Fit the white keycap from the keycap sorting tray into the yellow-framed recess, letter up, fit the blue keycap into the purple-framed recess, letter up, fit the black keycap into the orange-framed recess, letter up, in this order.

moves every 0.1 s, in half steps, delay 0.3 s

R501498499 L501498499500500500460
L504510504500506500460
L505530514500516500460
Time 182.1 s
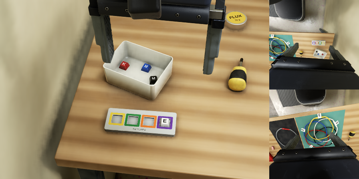C549 R613602339500600500402500521110e649513276 L501584332500600500402500521110e521506258

L506544524500524500500
L505550530500532500460
L505550530500536500460
L507548529501538501460
L507544526503538500465
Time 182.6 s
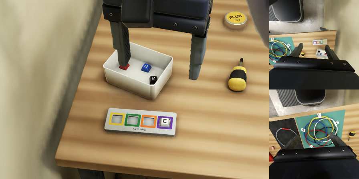C549 R613602339500600500402500521110e648513276 L502591336500600500406500534073e520507263

L504540523501538499500
L503538521500536500500
L505538520501536501500
L506538519503536500500
L506536519501538499500
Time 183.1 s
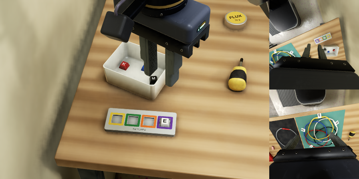C549 R613602339500600500402500521110e648513276 L503604344500600499423501564025e518509274

L503538519500538500500
L505538517501536501500
L505540517501536501500
L505538514500536500500
L503540516500538500500
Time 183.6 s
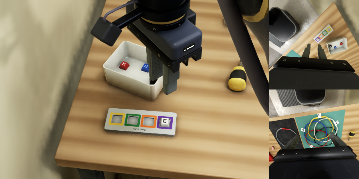C549 R613602339500600500402500521110e648513276 L504614349500600500448500586025e516513283

L503542516500538500500
L503546516503538500500
L505548514503536500500
L505554512500536500500
L504562513500536500500
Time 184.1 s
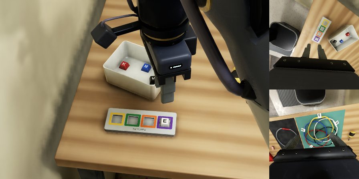C549 R613602339500600500402500521110e649513276 L505626354500600499480501598025e513519291

L504558510500530500500
L501548504501520501500
L501528501501510501500
hold
hold
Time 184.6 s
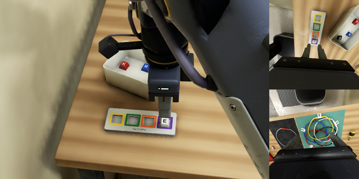C549 R613602339500600500402500521110e648513276 L505641358500600499511501599025e509527301

hold
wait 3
L502496496
hold
L503496497
hold
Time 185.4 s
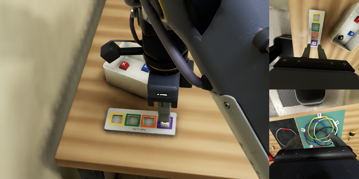C549 R613602339500600500402500521110e648513276 L505643358500600500513500599025e509529303

hold
L500512497
L500528497501500499500
L500534497
L500528497
L500520497
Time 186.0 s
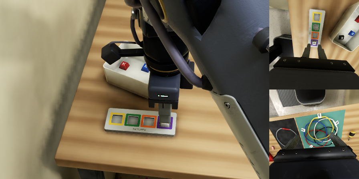C549 R613602339500600500402500521110e648513276 L505645358500600500513500599025e509529303

L501512499
L501506499
hold
hold
hold
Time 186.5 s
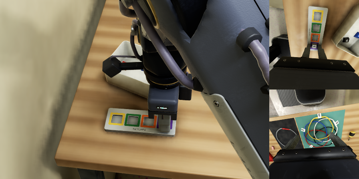C549 R613602339500600500402500521110e648513276 L505651358500600500513500599025e508533306

L501496499500500500487
hold
L501498499
hold
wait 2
L500492497
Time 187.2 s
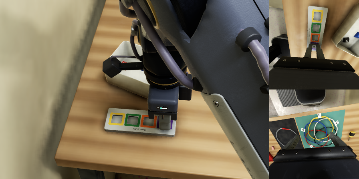C549 R613602339500600500402500521110e648513276 L505651358500600500513500599015e508533306

L500480497
L482472500
L453474504
L424482508
L406492512
L417502509
L440510505
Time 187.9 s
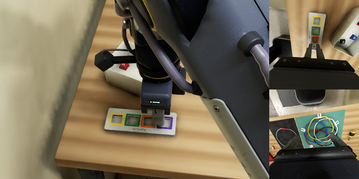C549 R613602339500600500402500521110e648513276 L501647358500600500513500599015e506532304

L470508503
L487504501
hold
hold
hold
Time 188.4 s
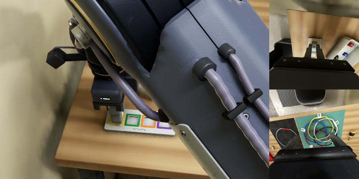C549 R613602339500600500402500521110e649513276 L483648361501600500513500599015e499538304

L501504499
L501510499
L500510497
L502504496
L503502497
L501502499
